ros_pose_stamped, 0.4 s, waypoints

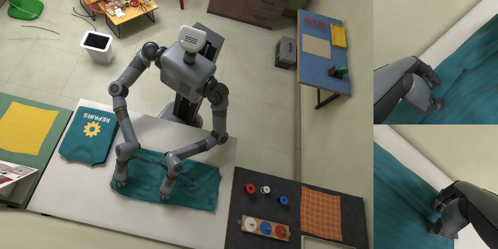R 704 47 24, 11 5 -99, 90 41 13, 30, tips 17 24 123, 26 70 124, 6 70 124, -15 70 121. L 622 274 22, 12 4 -99, -95 -28 -13, 29, tips 16 -23 123, 25 -69 125, 6 -70 125, -15 -69 121. Base. Camera 728 310 1324, -38 -12 -92, -56 82 13
right_pose: {position: {x: 0.7035, y: 0.0472, z: 0.0239}, orientation: {x: 0.542, y: 0.838, z: 0.054, w: 0.033}}
right_gripper: {position: 0.0296}
right_thumb: {thumb_x: 0.0166, thumb_y: 0.0239, thumb_z: 0.1233}
right_index: {index_x: 0.0256, index_y: 0.0701, index_z: 0.1243}
right_middle: {middle_x: 0.0056, middle_y: 0.0700, middle_z: 0.1244}
right_ring: {ring_x: -0.0146, ring_y: 0.0701, ring_z: 0.1210}
left_pose: {position: {x: 0.6221, y: 0.2742, z: 0.0218}, orientation: {x: -0.800, y: 0.596, z: -0.038, w: 0.052}}
left_gripper: {position: 0.0294}
left_thumb: {thumb_x: 0.0164, thumb_y: -0.0233, thumb_z: 0.1235}
left_index: {index_x: 0.0255, index_y: -0.0687, index_z: 0.1250}
left_middle: {middle_x: 0.0056, middle_y: -0.0696, middle_z: 0.1245}
left_ring: {ring_x: -0.0145, ring_y: -0.0689, ring_z: 0.1215}
base: {forward: 0.0000, left: 0.0000, turn_left: 0.000}

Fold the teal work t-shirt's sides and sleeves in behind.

right_pose: {position: {x: 0.7066, y: 0.0489, z: 0.0235}, orientation: {x: 0.542, y: 0.838, z: 0.054, w: 0.034}}
right_gripper: {position: 0.0182}
right_thumb: {thumb_x: 0.0167, thumb_y: 0.0282, thumb_z: 0.1233}
right_index: {index_x: 0.0254, index_y: 0.0639, index_z: 0.1243}
right_middle: {middle_x: 0.0056, middle_y: 0.0622, middle_z: 0.1244}
right_ring: {ring_x: -0.0144, ring_y: 0.0621, ring_z: 0.1210}
left_pose: {position: {x: 0.6254, y: 0.2756, z: 0.0214}, orientation: {x: -0.800, y: 0.596, z: -0.038, w: 0.052}}
left_gripper: {position: 0.0148}
left_thumb: {thumb_x: 0.0165, thumb_y: -0.0299, thumb_z: 0.1235}
left_index: {index_x: 0.0242, index_y: -0.0587, index_z: 0.1250}
left_middle: {middle_x: 0.0056, middle_y: -0.0616, middle_z: 0.1246}
left_ring: {ring_x: -0.0139, ring_y: -0.0612, ring_z: 0.1208}
